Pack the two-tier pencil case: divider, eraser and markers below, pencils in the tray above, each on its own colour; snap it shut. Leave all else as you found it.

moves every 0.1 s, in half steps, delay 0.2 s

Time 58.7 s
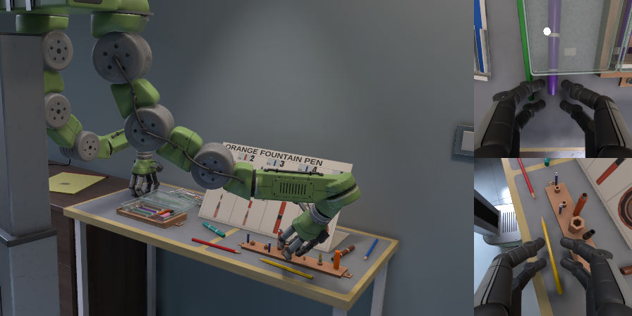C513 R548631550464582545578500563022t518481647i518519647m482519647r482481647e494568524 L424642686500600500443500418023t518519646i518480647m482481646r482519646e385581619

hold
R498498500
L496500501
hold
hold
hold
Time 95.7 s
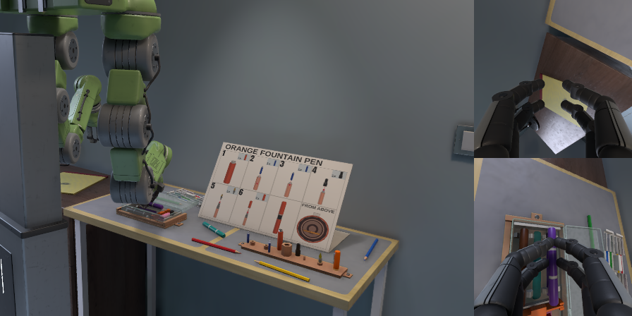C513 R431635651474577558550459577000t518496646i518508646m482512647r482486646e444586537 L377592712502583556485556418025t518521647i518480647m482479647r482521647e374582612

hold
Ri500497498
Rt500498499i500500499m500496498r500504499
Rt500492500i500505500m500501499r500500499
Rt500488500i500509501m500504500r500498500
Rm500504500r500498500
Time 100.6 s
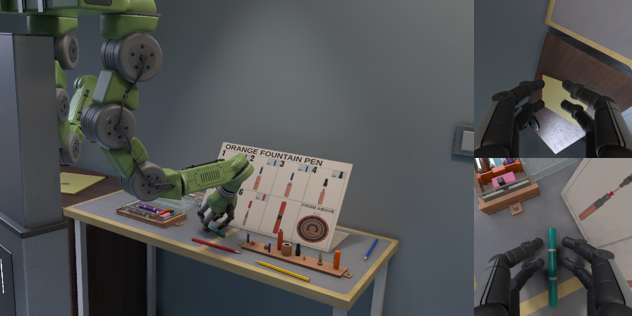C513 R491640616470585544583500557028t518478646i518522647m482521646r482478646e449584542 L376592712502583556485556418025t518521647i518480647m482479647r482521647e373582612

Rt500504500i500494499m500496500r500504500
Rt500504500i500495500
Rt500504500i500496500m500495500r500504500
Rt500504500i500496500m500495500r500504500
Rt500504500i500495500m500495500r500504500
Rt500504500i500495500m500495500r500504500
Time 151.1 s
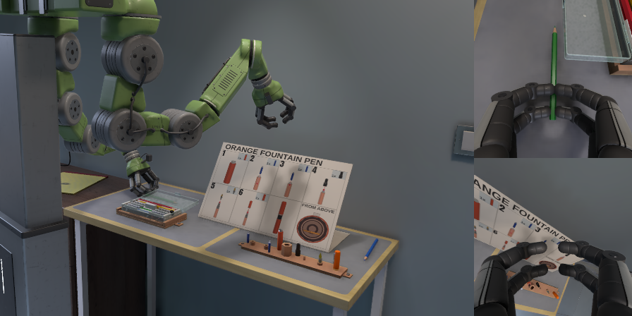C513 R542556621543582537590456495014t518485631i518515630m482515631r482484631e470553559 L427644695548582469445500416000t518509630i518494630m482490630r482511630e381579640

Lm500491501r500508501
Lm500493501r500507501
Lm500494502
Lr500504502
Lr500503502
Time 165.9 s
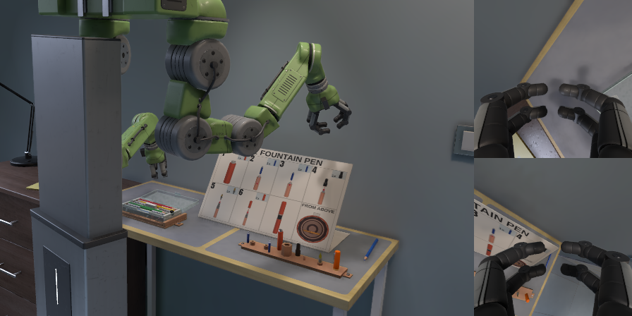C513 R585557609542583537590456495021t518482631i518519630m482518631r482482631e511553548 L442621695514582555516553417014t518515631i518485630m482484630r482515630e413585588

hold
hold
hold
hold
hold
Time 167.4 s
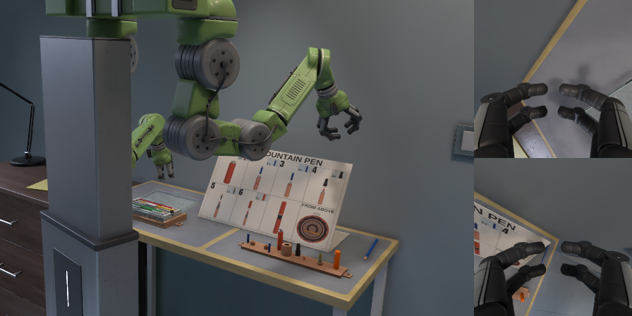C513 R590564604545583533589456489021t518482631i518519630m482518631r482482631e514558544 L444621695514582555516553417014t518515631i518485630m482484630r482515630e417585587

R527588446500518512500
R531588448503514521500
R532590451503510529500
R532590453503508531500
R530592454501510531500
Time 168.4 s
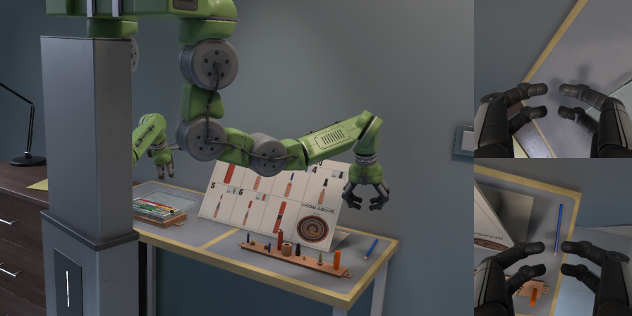C513 R605618579510598517593497464021t518482631i518519630m482518631r482482631e526564539 L444621694514582555516553417014t518515631i518485630m482484630r482515630e417585586

R507588485477516515500
R504568488480512509500
R501544492487508506500
R499522496
R498504498498502500500
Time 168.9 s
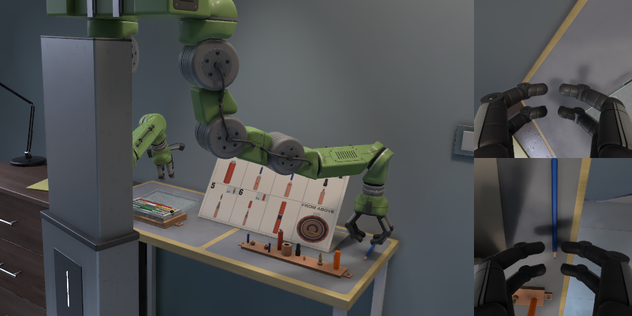C513 R607636576500600501589501454021t518482631i518519630m482518631r482482631e536563545 L444621695514582555516553417014t518515631i518485630m482484630r482515630e417585586

hold
hold
R502512502500500498500
R505526505
R506532503500498498500
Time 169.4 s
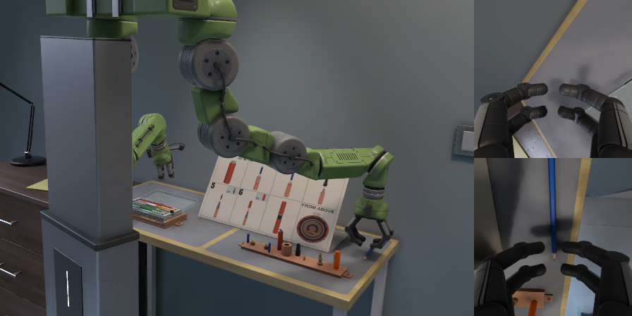C513 R607638575500600500588500453021t518482631i518519630m482518631r482482631e537563545 L444621694514582555516553417014t518515631i518485630m482484630r482515630e417585586

R502534500
R500530500
R498522500
R498512500
hold
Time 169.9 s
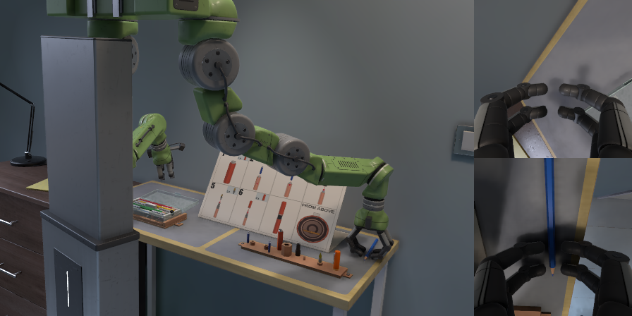C513 R608646576501600500589499454021t518482631i518519630m482518631r482482631e539565546 L444621694514582555516553417014t518515631i518485630m482484630r482515630e417585586

hold
Rt500499500
Rt500504500i500497500m500497500r500503500
Rt500506500i500495500m500495500r500505500
Rt500505500m500495500
Rt500503500i500495500m500495500r500505500
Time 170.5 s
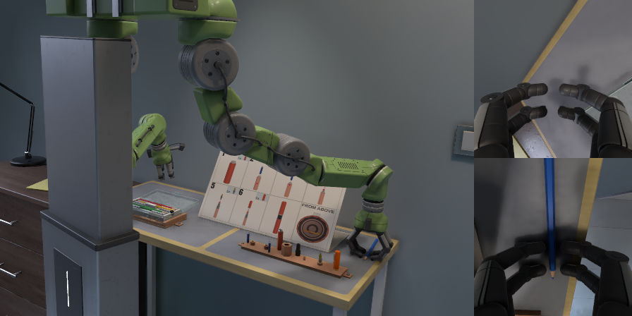C513 R608647576501600500589499454015t518485630i518516630m482516631r482484630e539565546 L444621694514582555516553417014t518515631i518485630m482484630r482515630e417585586

Rt500502500i500495500m500495500r500505500
Rt500502500i500495500m500495500r500505500
Rt500503500i500495500m500498500r500505500
Rt500500499i500498499m500498499r500502499
Rt500502498i500495497m500495497r500505497
hold
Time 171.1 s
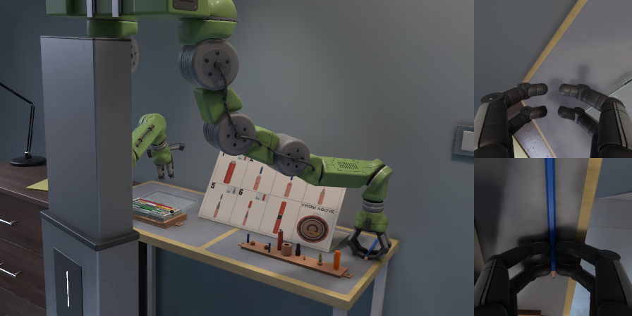C513 R608647576501600500589499454006t518489631i518511631m482511631r482489631e539565546 L444621694514582555516553417014t518515631i518485630m482484630r482515630e417585586

R498496498i500496497
R498476498
R498450500502500498500
R494428501503498496500i500497498
R490416500505498495500
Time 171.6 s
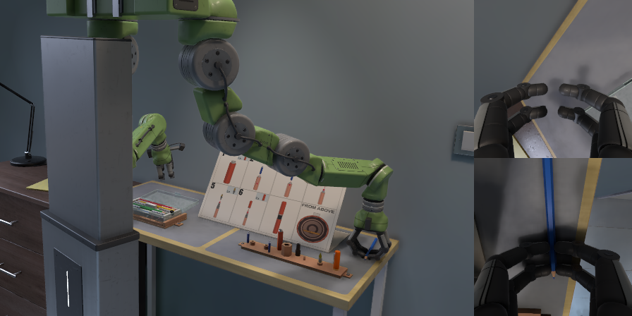C513 R608644576501600500589499454005t518489630i518510630m482511630r482490630e538564545 L444621694514582555516553417014t518515631i518485630m482484630r482515630e417585586

R488404502508496491500e468496487
R485394504508496487500
R483392503510494487500
R483392503510494487500
R481392505510492486500
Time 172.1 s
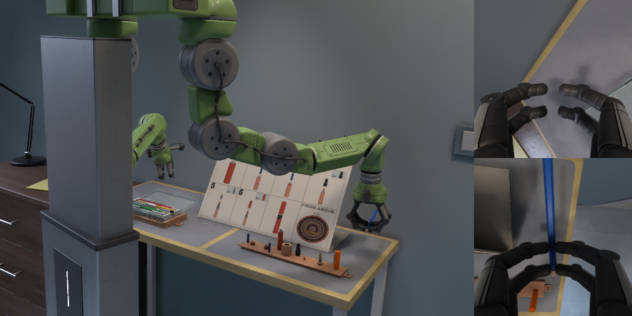C513 R606619577510599507590494456005t518489630i518510630m482511630r482490630e528562541 L444621694514582555516553417014t518515631i518485630m482484630r482515630e417585586

R474394510510490486500
R463400516509486485500
R449408524507480485500i500497499
R433426536506474487500e456496495
R420444545504470488500e452502496
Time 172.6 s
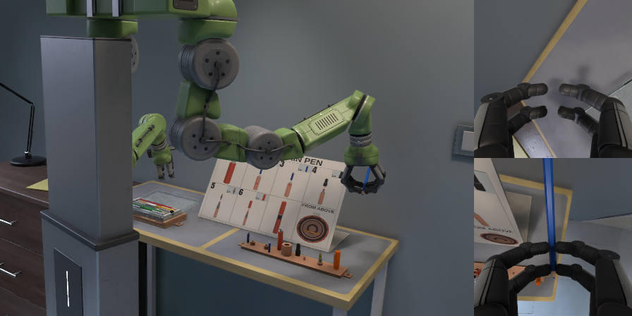C513 R599592580523596517592485465005t518489630i518510630m482511630r482490630e518558538 L444621694514582555516553417014t518515631i518485630m482484630r482515630e417585586

R413468550499466492500e456514499 Le500498500
R408486554497462493500e460524499 Le500494500
R406504555497462493500
R406512555497462493500
R404518551495462495500
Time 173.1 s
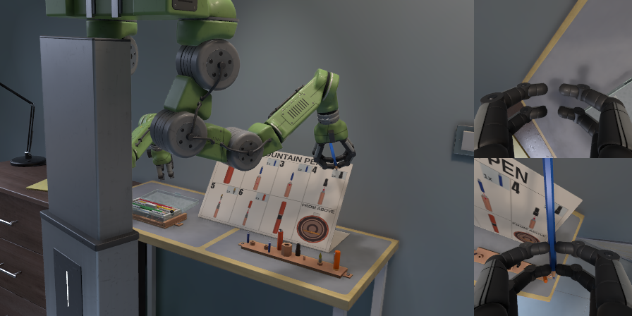C513 R577581593526593526597475493005t518489630i518510630m482511630r482490630e505562537 L444621695514582555516553417014t518515631i518485630m482484630r482515630e417584586

R405522547494464497500
R406528543492464497500
R406536539490464496500m500495497
R408542531488464498500r500505497
R409548523486464500500
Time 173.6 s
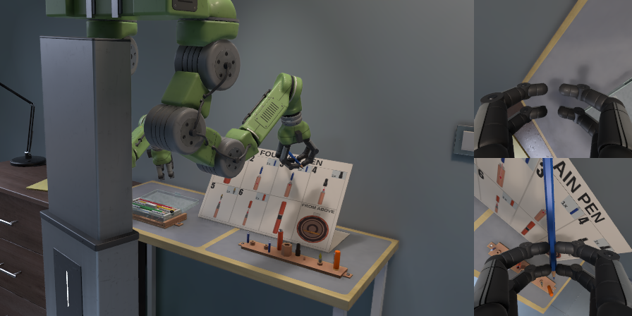C513 R551587606522593528592470527005t518489630i518510630m482511630r482490630e496566534 L444621695514582555516553417014t518515631i518485630m482484630r482515630e417584586

R410554518484466499500
R411562512484468501500
R416566504481468503500
R421570499479470505500
R424574496479470507500
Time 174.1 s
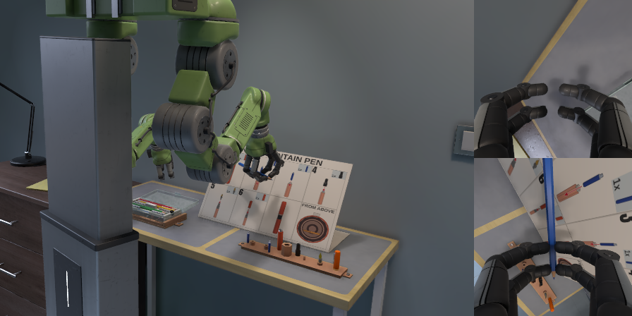C513 R527602611516597520578476558005t518489630i518510630m482511630r482490630e492569531 L444621695514582555516553417014t518515631i518485630m482484630r482515630e417584586

R426576492478472509500
R431572489480474509500
R437566490483478507500
R451552492487482508500e498516510 Le500498500
R466534494491488507500
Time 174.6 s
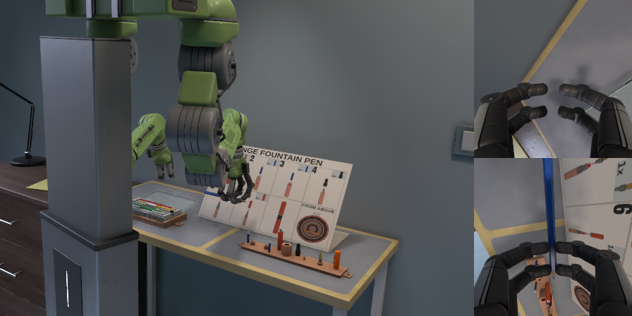C513 R507622609508600503560493580005t518489630i518510630m482511630r482490630e490572532 L444621695514582555516553417014t518515631i518485630m482484630r482515630e417584586

R482516497495494503500
hold
hold
hold
hold
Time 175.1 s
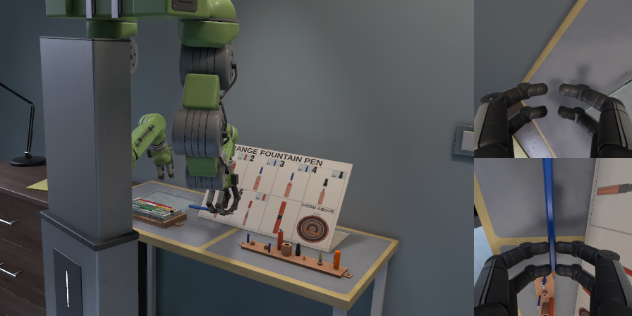C513 R501629608505600497554500584005t518489630i518510630m482511630r482490630e490574534 L444621695514582555516553417014t518515631i518485630m482484630r482515630e417584586

hold
hold
R502498498
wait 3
R498500498 B499502500
B495510500
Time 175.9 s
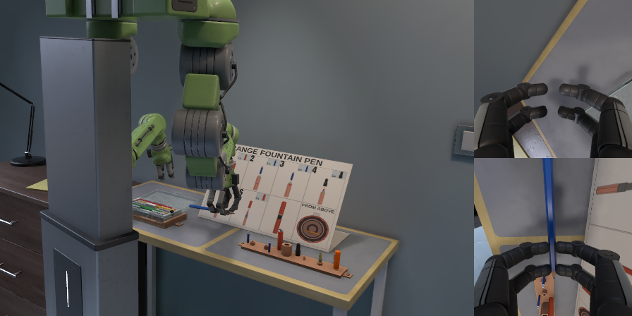C513 R501629608505600497554500584005t518489630i518510630m482511630r482490630e490574534 L444621695514582555516553417014t518515631i518485630m482484630r482515630e417584586

B490522500
B485533501
B481542501
B478550501
B476555501
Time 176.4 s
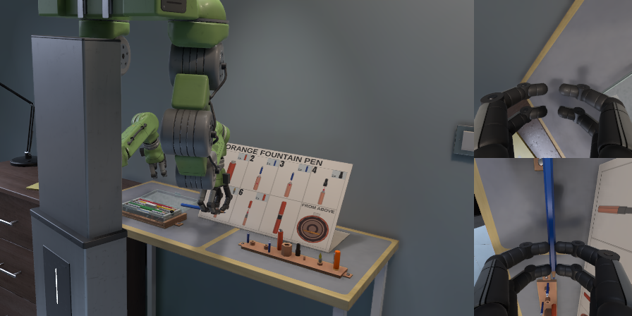C513 R488629612504600497554500584005t518489630i518510630m482511630r482490630e477573538 L431621699514582555517553417014t518515631i518485630m482484630r482515630e404584591

B475556501
B475555501
Rt500501499 B476553501
B479548501
B482540501
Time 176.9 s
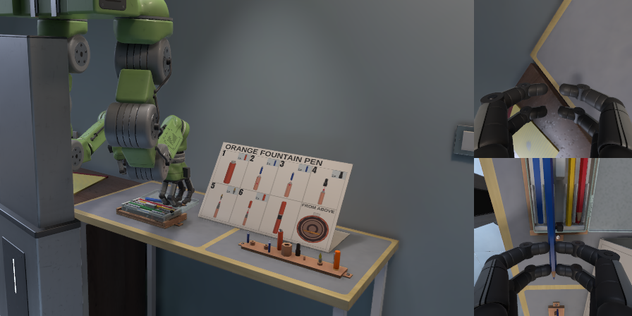C513 R456629624505600497554500584005t518489630i518510630m482511630r482490630e446574550 L399621711514582555517553417014t518515631i518485630m482484630r482515630e373584602

Rt500502499 B486530501
R507500495 B491520500
hold
hold
hold
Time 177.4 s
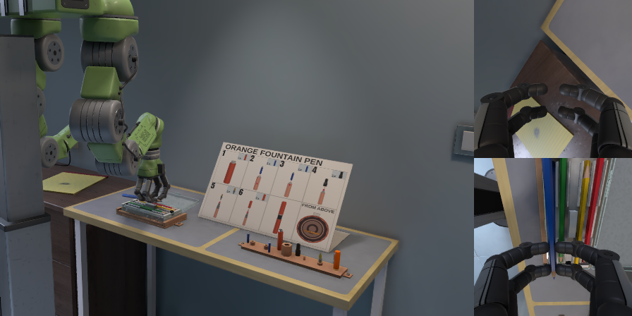C513 R441629630505600497554500584005t518489630i518510630m482511630r482490630e431574555 L383621716514582555517553417014t518515631i518485630m482484630r482515630e358584608

hold
hold
hold
hold
hold
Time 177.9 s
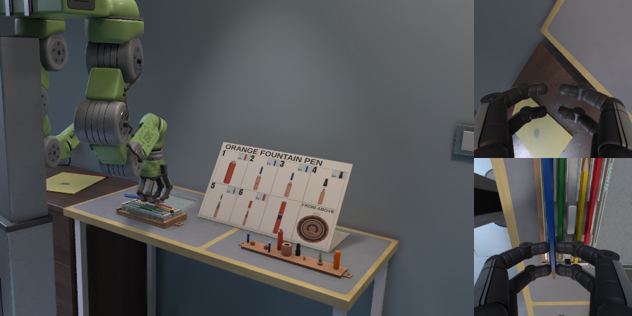C513 R442629629505600497554500584005t518489630i518510630m482511630r482490630e432574555 L385621716514582555517553417014t518515631i518485630m482484630r482515630e358584608

hold
hold
R507518493500504500500i500498499
R508536491498506498500
R505540493
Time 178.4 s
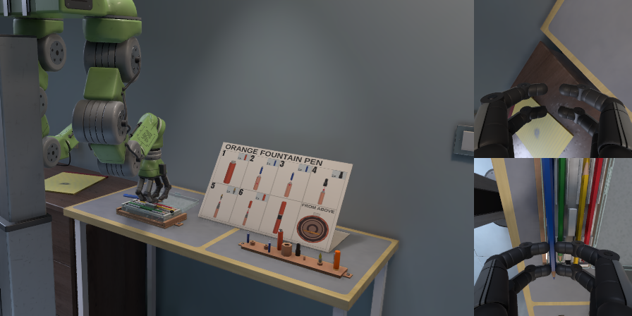C513 R443630629505600497554500584005t518489630i518510630m482511630r482490630e432574555 L385621716514582555517553417014t518515631i518485630m482484630r482515630e358584608

R501534496500502498500
R498520498
hold
hold
hold
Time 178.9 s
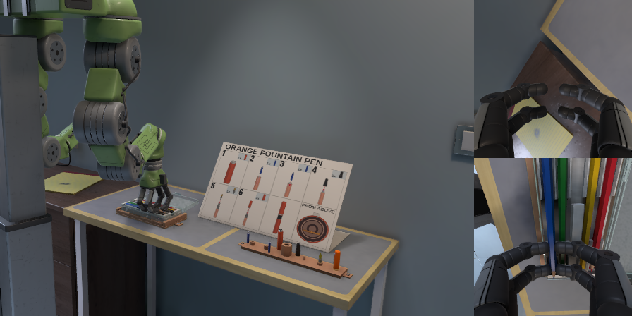C513 R443637629506600496556500583005t518489630i518510630m482510630r482490630e432576554 L385621716514582555517553417014t518515631i518485630m482484630r482515630e358584608

Rt500501499m500497498r500503498
Rt500501500i500499500m500499500r500501500
Rt500499500i500501500m500501500r500499500
Rt500498500i500502500m500501500r500499500
Rt500498500i500503500m500502500r500498500
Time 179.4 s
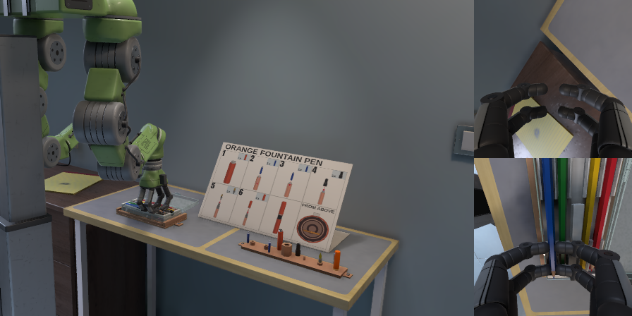C513 R443637629506600496556500583005t518488630i518510630m482511630r482489630e432576554 L385621716514582555517553417014t518515631i518485630m482484630r482515630e358584608

Rt500497500i500503500m500503500r500497500
R500500498t500497500i500504501
Rt500497500
Ri500503501
Ri500503501
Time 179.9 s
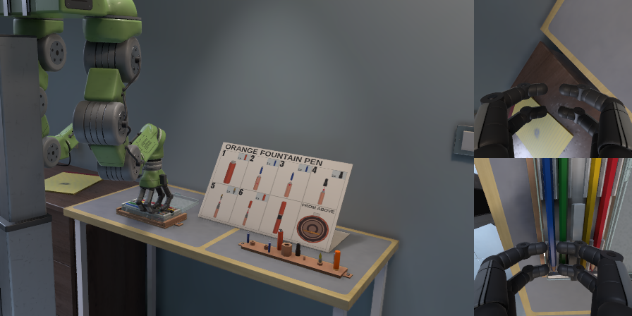C513 R443637628506600496556500583013t518484630i518513629m482514630r482486630e432576554 L385621716514582555517553417014t518515631i518485630m482484630r482515630e358584608

hold
Rt500500501
hold
hold
Rt500501500
hold
Ri500501502
hold
hold
Ri500501501
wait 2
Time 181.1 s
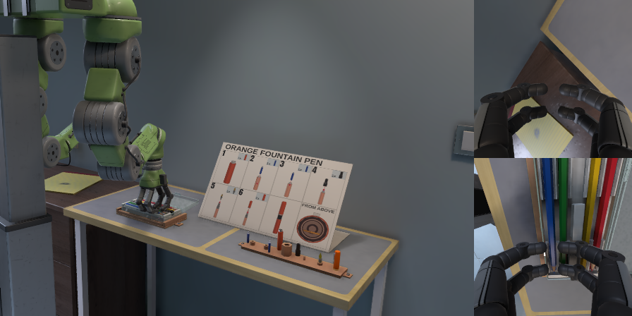C513 R443637629506600496556500583013t518485630i518514630m482514630r482486630e432576554 L385621716514582555517553417014t518515631i518485630m482484630r482515630e358584608

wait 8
Ri500501502
hold
hold
Ri500501501
hold
hold
hold
hold
hold
hold
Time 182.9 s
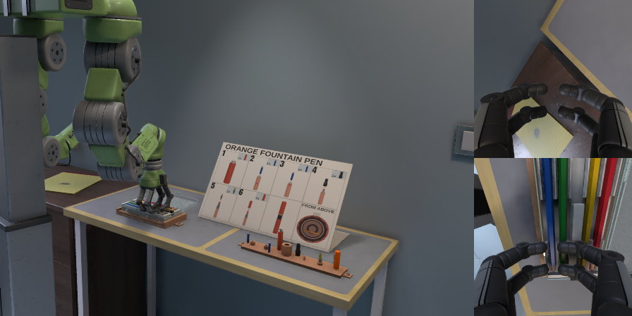C513 R443637628506600496556500583013t518485630i518514630m482514630r482486630e432576554 L385621716514582555517553417014t518515631i518485630m482484630r482515630e358584608

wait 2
R500478500502502500500
R497456506504504501500
R490450525510510504500i500501500m500501500r500499500
R485458540515518507500
R481472552521524510500
R481486556522526512500
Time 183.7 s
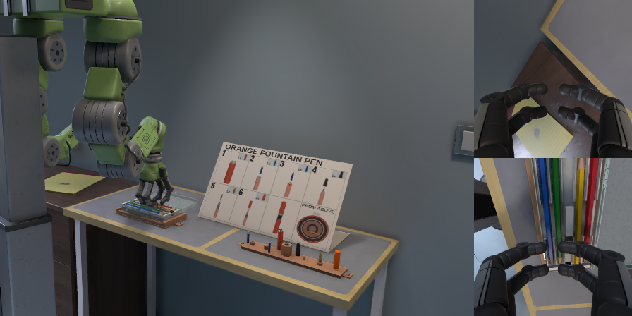C513 R442629632504600501561497579014t518485630i518515631m482515630r482485630e432573556 L385621716514582555517553417014t518515631i518485630m482484630r482515630e358584608

R480492560524528512500
R481492564524528512500
R485490568522526514500
R488488575522526514500
R488486583522526514500
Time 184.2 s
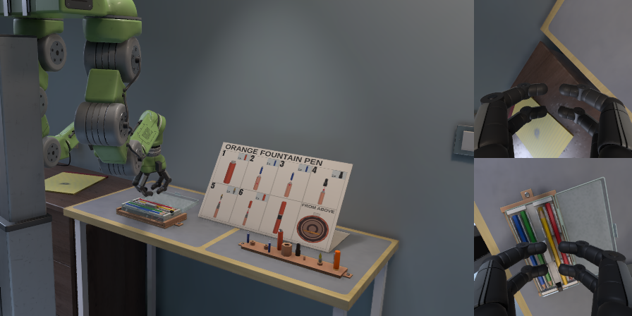C513 R437626650496598521579490560014t518485630i518515630m482515630r482485631e432574561 L385621716514582555517553417014t518515631i518485630m482484630r482515630e358584608

R491484592522526514500
R494484596522526514500
R496492599522526516500
R499506591522524516500
R501518579520522515500
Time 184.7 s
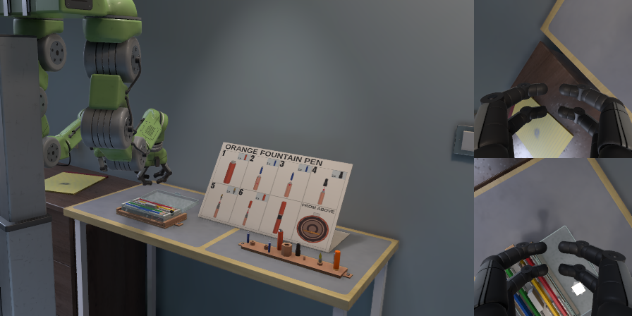C513 R434622674491591540592493537014t518485630i518515630m482515630r482485631e433573574 L385621716514582555517553417014t518515631i518485630m482484630r482515630e358584608

R502522559514518512500
R504520537511512508500
R503512517
hold
R500498498502500500500
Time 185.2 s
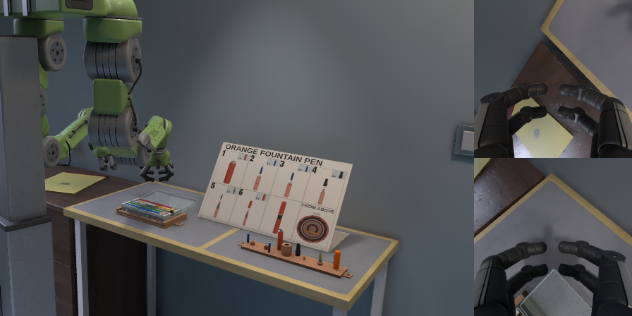C513 R434627692488584553598500522014t518485630i518515630m482515630r482485631e434573582 L385621716514582555517553417014t518515631i518485630m482484630r482515630e358584608

hold
R499502496t500503500i500497500m500497500r500503500
R498520500t500505500i500495500m500495500r500505500
R497540504r500505500
R497550504t500504501i500495500m500495500r500505500
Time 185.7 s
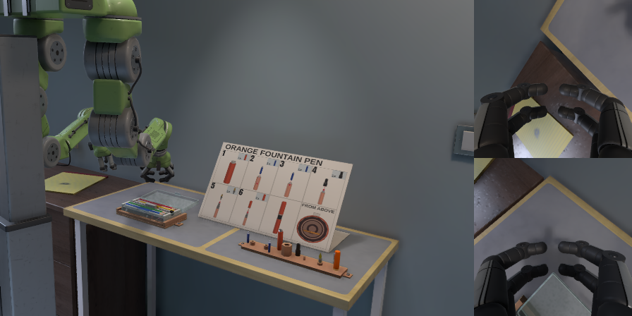C513 R434627692488584553598500521011t518487630i518514630m482514630r482486631e434574582 L385621716514582555517553417014t518515631i518485630m482484630r482515630e358584608

R500552500i500495500m500495500r500505500
R502540488t500503500i500495500m500495500r500505500
R506526475t500504500i500496500m500495500r500504500
R507502469t500500499i500499500m500499500r500501500
R505480468t500504497i500493496m500493496r500507496
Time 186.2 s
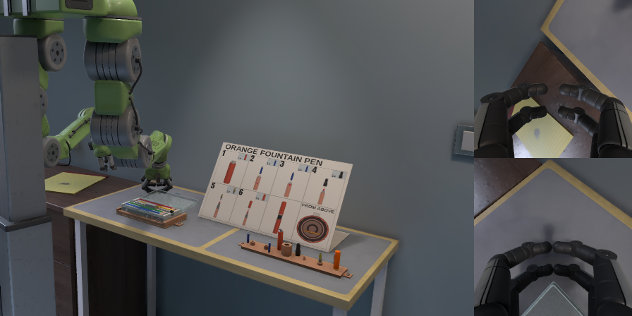C513 R434640692488584553598500522000t518492631i518507631m482507631r482493631e434576582 L385621716514582555517553417014t518515631i518485630m482484630r482515630e358584608

R500456476t500502498i500496497m500496497r500505497
R495442483t500503499i500495498m500494497r500506497e497498483
R488442484t500502499i500497499m500496498r500504498e496498485
R487452480e496498485
R489464482m500497498
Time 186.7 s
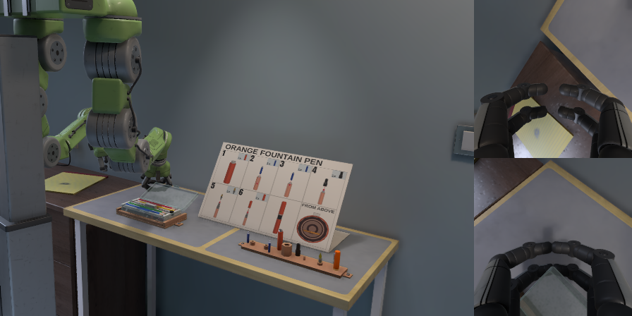C513 R434631686488584554598500521000t518493630i518505630m482506631r482494631e434577575 L385621716514582555517553417014t518515631i518485630m482484630r482515630e358584608

R490474484i500497498
R485472477r500503498
R479466468t500501499m500497498
R478468464
R479476466i500498498
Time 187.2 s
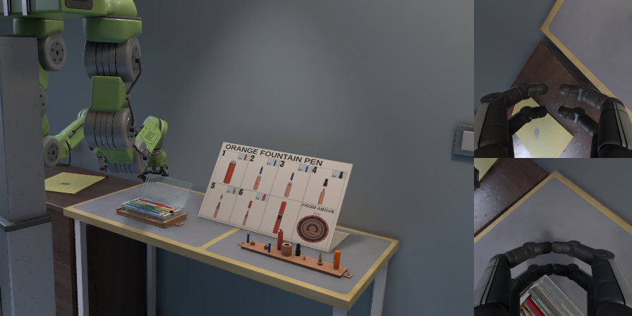C513 R430621680488584554598500521000t518493630i518505630m482506631r482494631e432576570 L385621716514582555517553417014t518515631i518485630m482484630r482515630e358584608

R483484471
R486488475m500498498
R486492475
R483494471
R483496469
